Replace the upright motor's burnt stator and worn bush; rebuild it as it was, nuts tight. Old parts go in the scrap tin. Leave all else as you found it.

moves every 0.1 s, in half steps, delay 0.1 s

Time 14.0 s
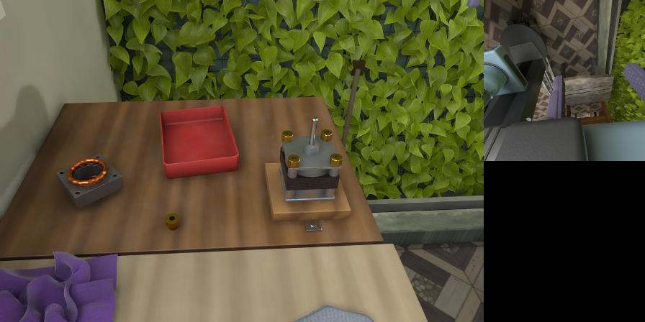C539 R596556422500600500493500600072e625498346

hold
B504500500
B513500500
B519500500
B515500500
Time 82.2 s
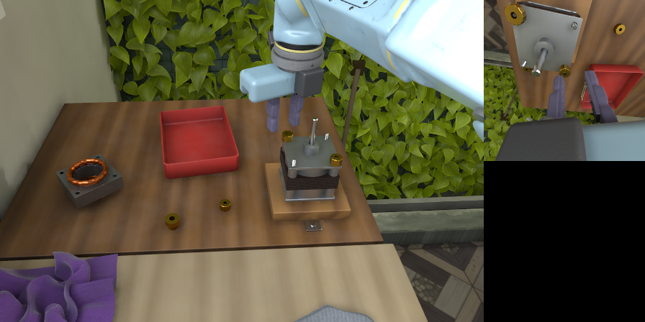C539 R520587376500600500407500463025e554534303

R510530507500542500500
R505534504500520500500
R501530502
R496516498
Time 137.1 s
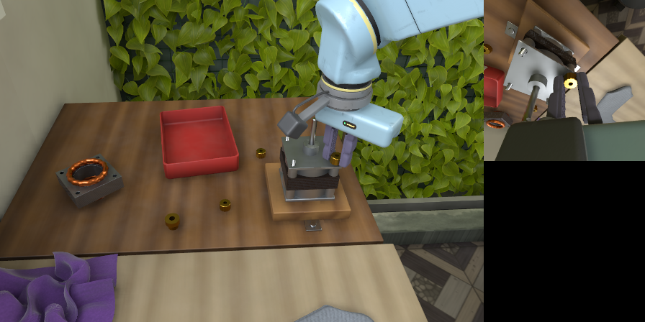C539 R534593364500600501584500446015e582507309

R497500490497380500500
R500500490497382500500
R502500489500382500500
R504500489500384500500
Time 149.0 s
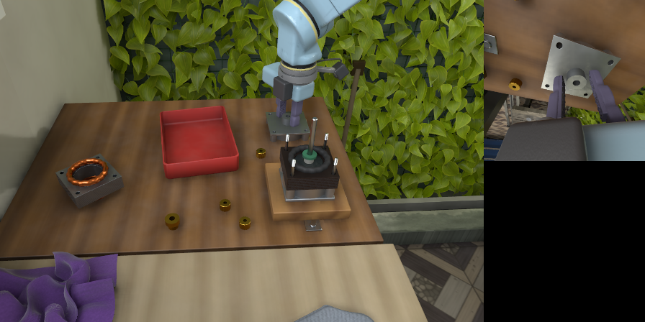C539 R526610413500600499442501581030e572511366

R501428464
R501426442
R503434428
R504440419
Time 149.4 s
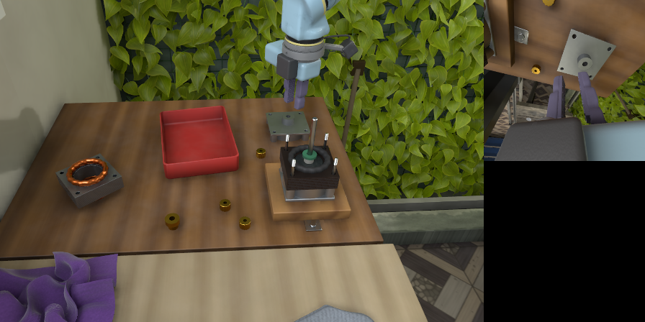C539 R526596406500600499442500581017e576501359

R505444416
R505446414
R505448414
R503456418
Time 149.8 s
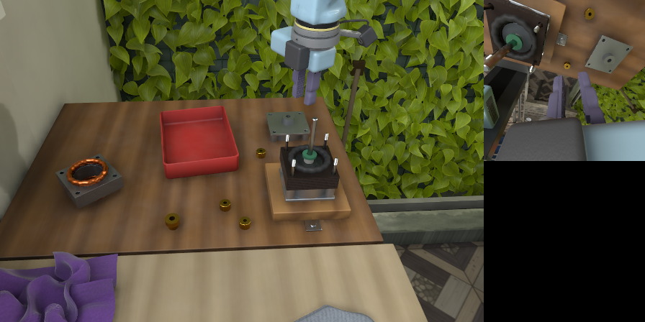C539 R527583388500600500442500581017e582489346

R502466423
R504488439e512482459
R504510455e500492473
R500532477
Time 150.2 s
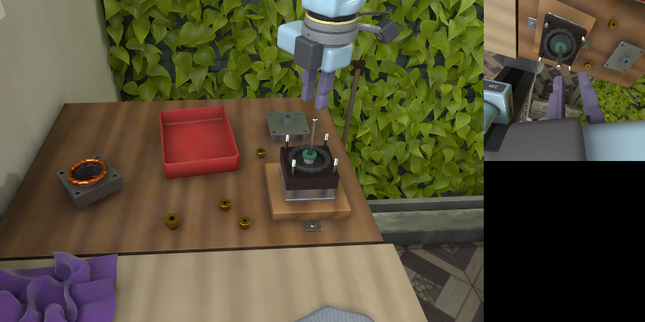C539 R528576371500600500442500581017e587483335

R500542493
R499546498
R500544500
R501536502
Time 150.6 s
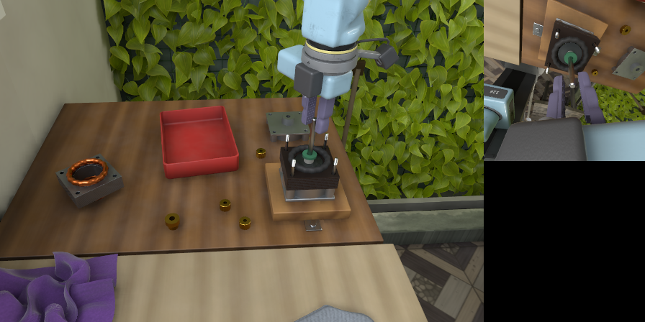C539 R528584368500600499442501581017e584484335

R501528502
R498516504
R495504506
hold
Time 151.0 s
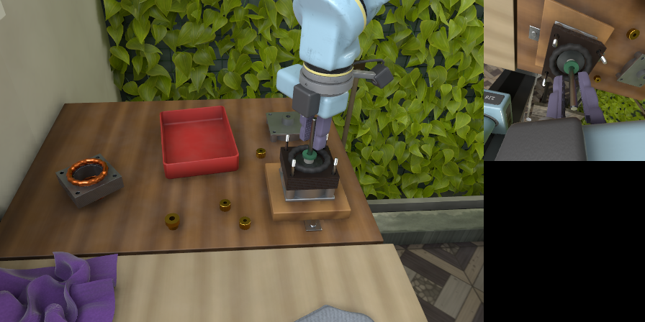C539 R528591369500600499442501581017e581487337

R498500501
R500500500500500500482
R500500500
hold
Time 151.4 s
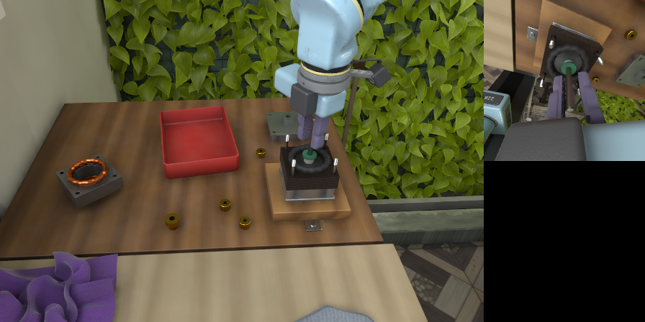C539 R528591369500600499442501581017e581487337

hold
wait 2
R500500500500500500500
hold
hold
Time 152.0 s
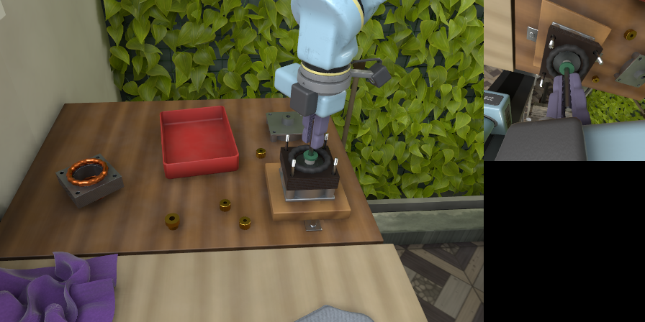C539 R528591369500600500442500581007e581487337

R500480500
R500458500
R500436503
R500426513
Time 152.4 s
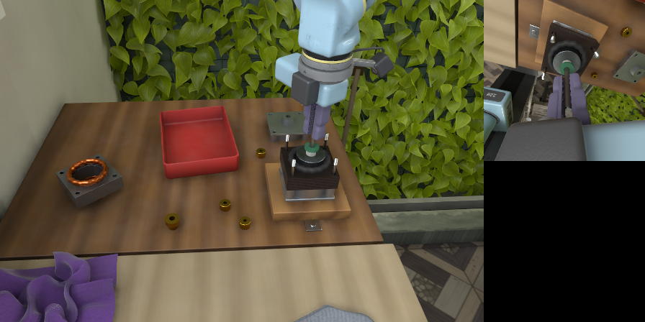C539 R528585369500600499442500581007e583486336

R497436542
R495454576
R492474599
R492488606
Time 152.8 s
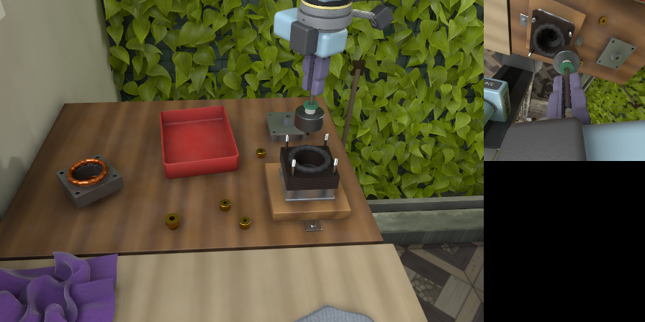C539 R527573381500600499442501581007e586484338

R490496610
R492504609
R492520599
R493536588
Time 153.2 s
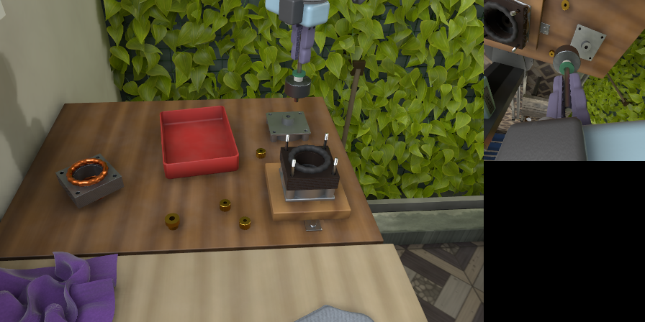C539 R525573404500600499442501581007e582492351

R494550559
R499554528
R500544507
R501530502
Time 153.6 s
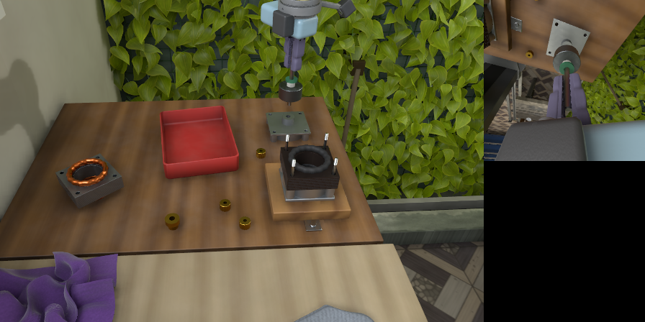C539 R524584415500600499442501581007e577502361

R500514500
R499504498
hold
hold
hold
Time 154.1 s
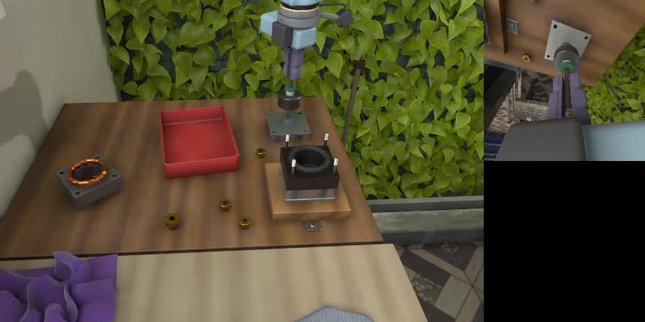C539 R524587415500600499442500581007e576504362

hold
R503500500
R503502500
R502504499
R502508499
R500510500
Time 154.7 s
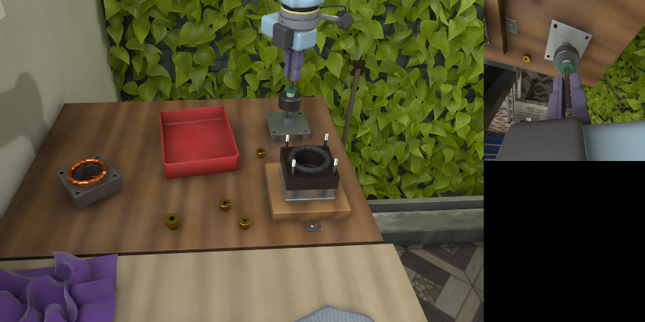C539 R524588415500600500442500581007e576504362

R500508500
R500508500
R500508500
R500510500
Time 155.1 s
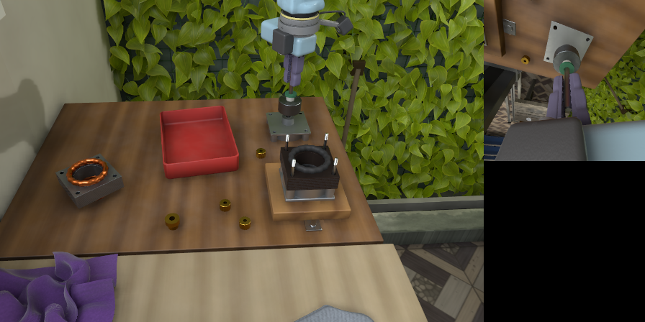C539 R524591415500600500442500581007e576504363

R500510500
R500510500
R500508500
hold
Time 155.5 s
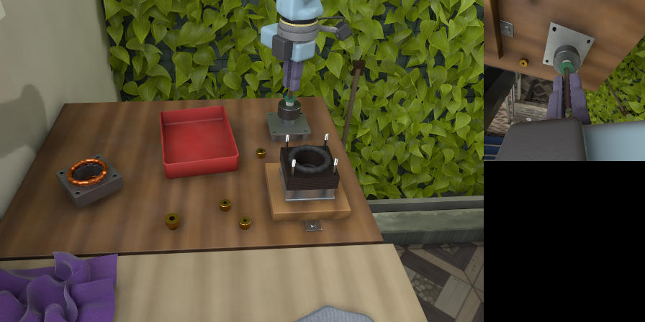C539 R524593415500600499442501581007e575505363

hold
R502502499500500500510
R503502498
R502500496
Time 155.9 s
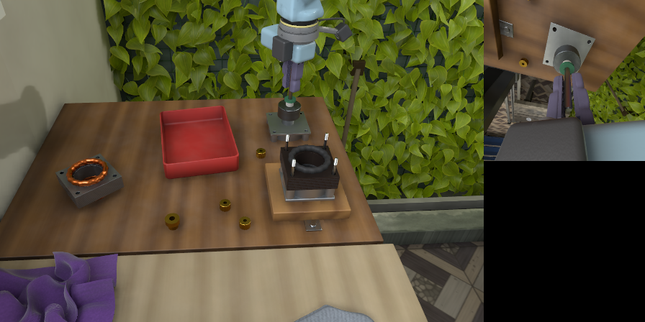C539 R524593415500600500442500581015e575505363

R504494495
R502478496
R502460499
R500442500
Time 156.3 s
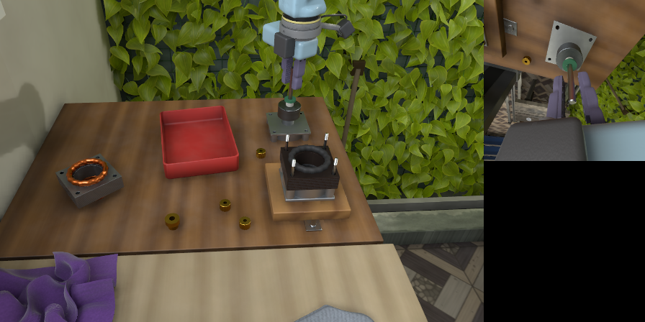C539 R525590414500600500442500581017e576504363

R501436494500502500509
R502446473500508500500
R502464446500514500500
R503490420500522500500
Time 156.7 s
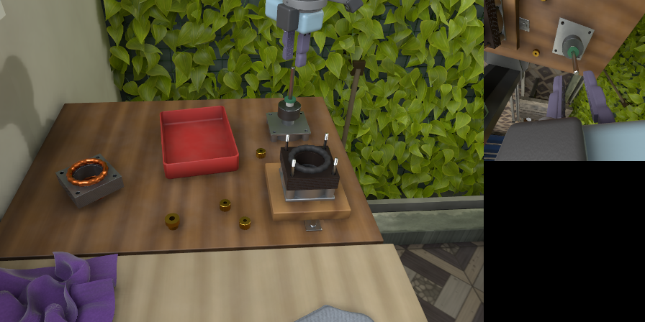C539 R525578410500600500445500584026e579498359

R504510405500528500500e501464432
R505522396500530500500e498470431
R504526395500530497500
R506530398499530498500
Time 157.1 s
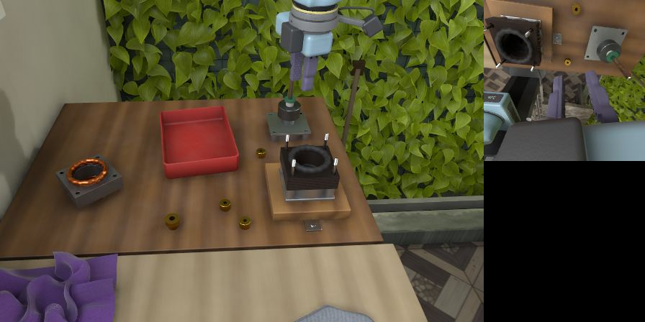C539 R526581390500600500464500593026e580490345

R505532396500530500500
R506536401500528500500
R504542409500526500500
R503550430500522500500
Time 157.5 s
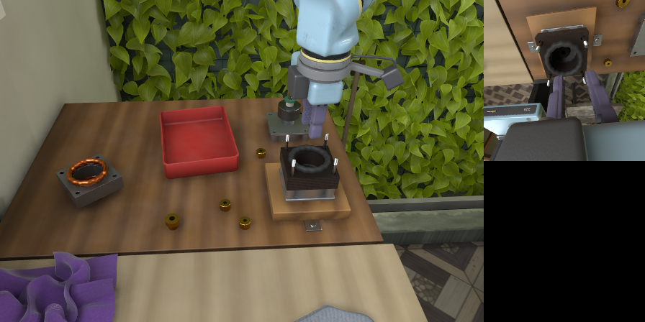C539 R527588368500600500485500599026e580487333

R502552453499514498500
R502552479499506498500
R501548494
R500540500
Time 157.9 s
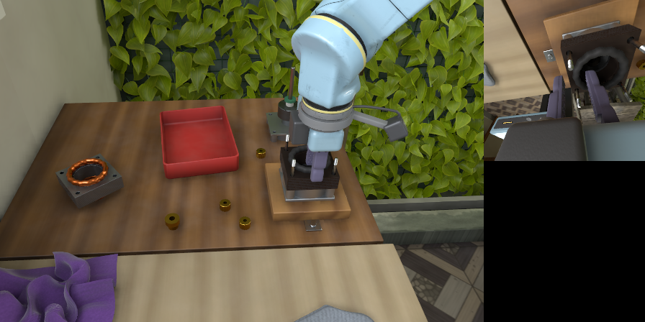C539 R528599359500600500494500600026e576489328

R500530503
R500516503
R499506506
hold
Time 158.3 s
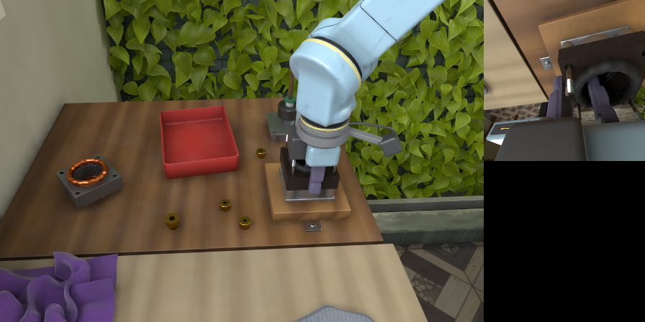C539 R528605360500600500494500600026e572492330

hold
R500498500500500500473
hold
hold
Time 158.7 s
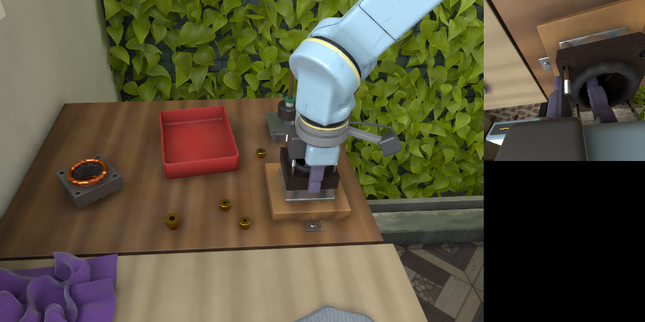C539 R528605360500600500494500600021e572492331

R500500500
hold
hold
R500488500
R500474500
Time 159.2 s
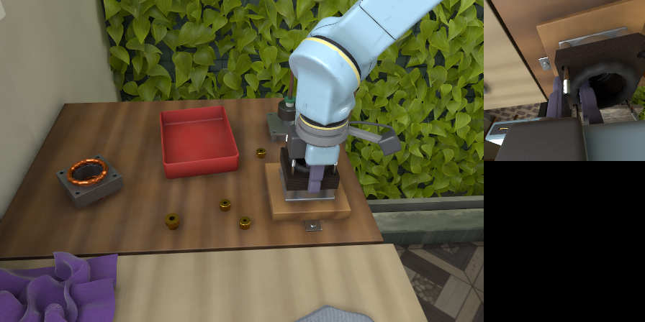C539 R528605360500600499493501600016e572492331

R500462500
R500460500
R500456500
R500454500
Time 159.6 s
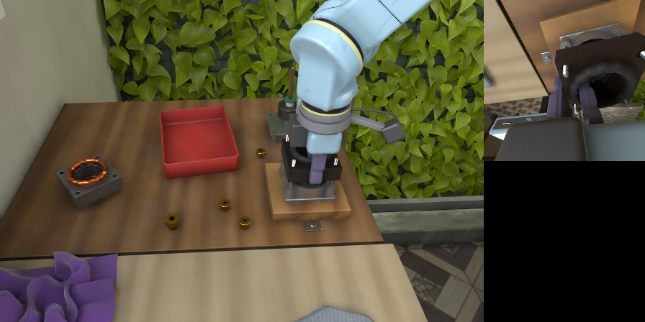C539 R528599360501600499494501600016e575489330

R500460500
R500462500
R500462500
R498460501
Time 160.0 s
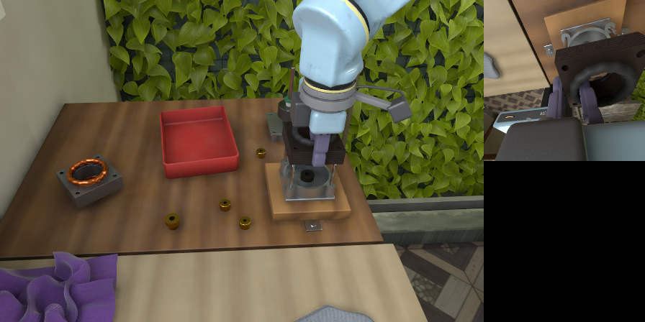C539 R528591360501600499494501600016e580486328

R486462508503498500500
R469464518503496500500
R442480533501494502500
R422500546500494500500
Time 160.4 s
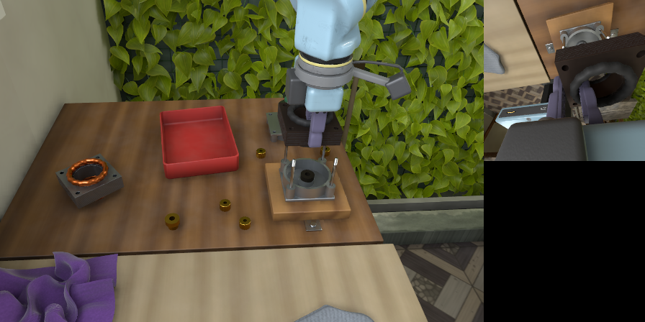C539 R524583362500600499492501600016e581485328

R413514550502494499500
R413520550503492500500
R414524552501492502500
R414528552501494502500
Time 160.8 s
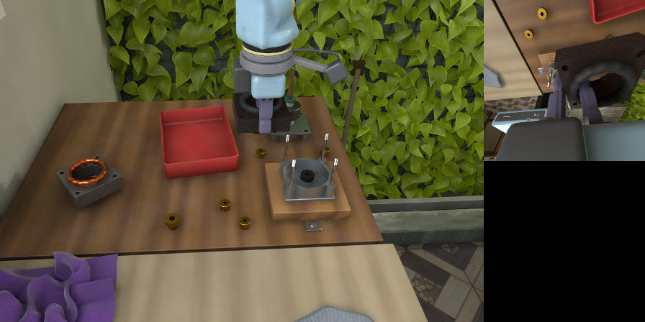C539 R507586372501600499487501599016e568497335

R419530548503494500500
R422534543503494500500
R438540537501494502500
R456542525
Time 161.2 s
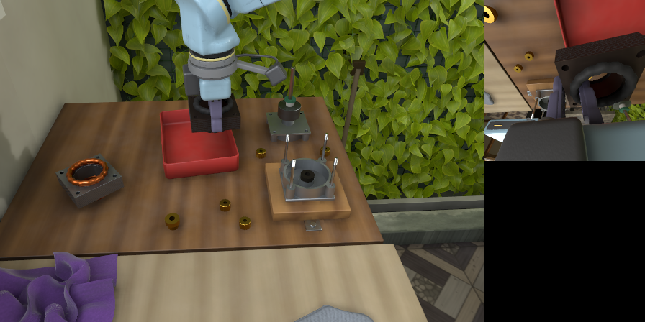C539 R489593382502600499482502598016e555517344

R478534514
R492526506
R500510503
R500500500503498500500
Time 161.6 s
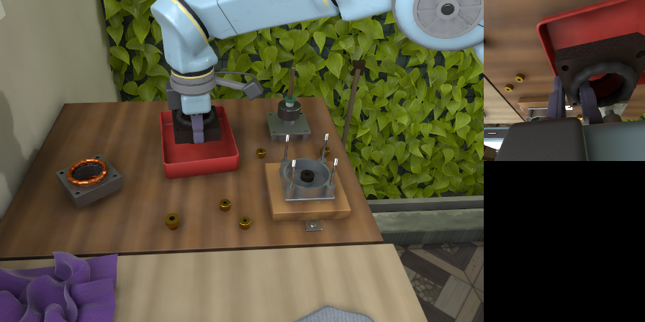C539 R483602386501600498480502598016e551528348

hold
R500494500503500500500
R500498500
R500510500503500498500
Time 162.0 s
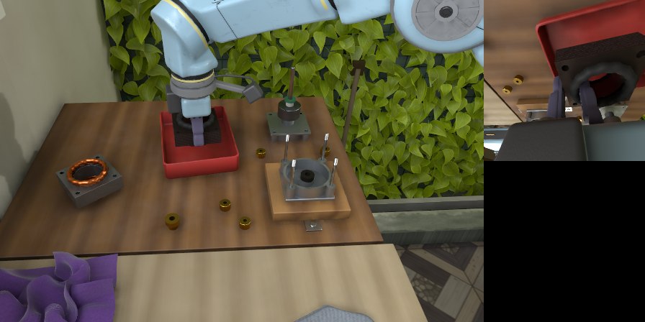C539 R483602386501600499480501598016e551528348

R502526499504500495500
R503532500
R501528502
R501522502503500500500
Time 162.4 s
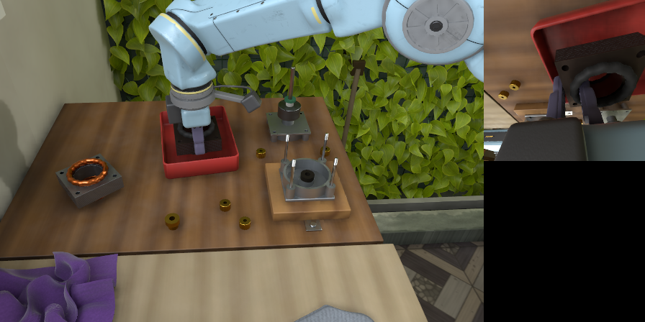C539 R483608386503600500480501598016e549531348

R500520500
R500510500
hold
hold
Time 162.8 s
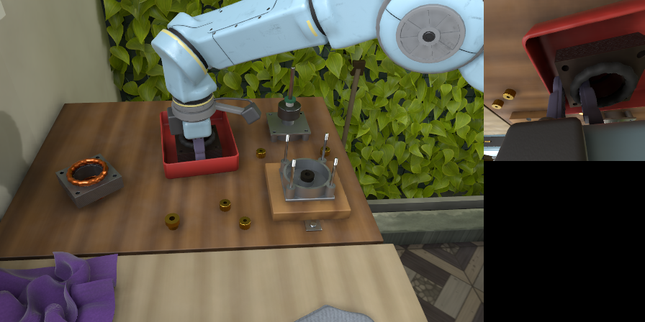C539 R483612386503600500480500598016e548534348

R502502499500502500510
R500502497
R501502494
R501496494
R500480497
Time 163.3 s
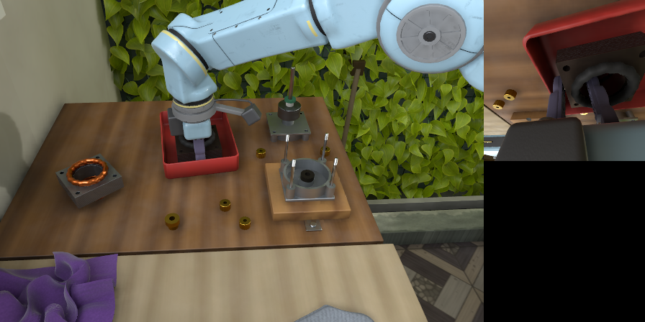C539 R483613385503600500481501598026e548533348

R500462500
R506444495
R518432491500502500503
R543434480500504500500e530420470
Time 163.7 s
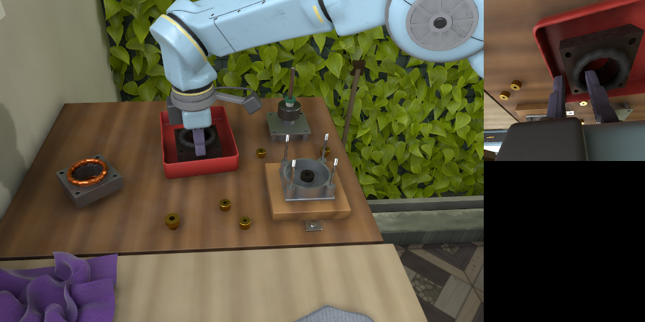C539 R484605385503600500481500598026e550529347

R566446471500506500500
R579454466498510501500
R586460465500510503500
R590464463501510502500
